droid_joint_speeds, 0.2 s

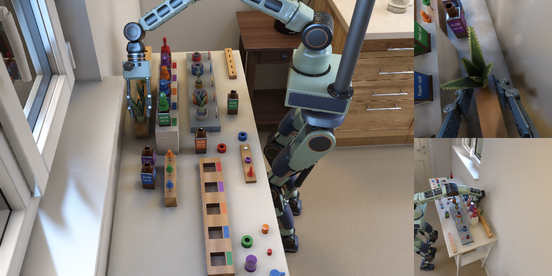R joints 1 62 29 64 8 59 -97, 606 295 86, -16 50 -85, 96 29 0, 46. Torso joints 404. Base. Camera 106 1361 1067, 16 -70 -69, -97 -23 0

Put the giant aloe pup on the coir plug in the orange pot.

[-0.01, 0.01, 0.00, -0.01, 0.00, -0.01, 0.00, 0.67, 0.000, 0.000, 0.000, 0.00]
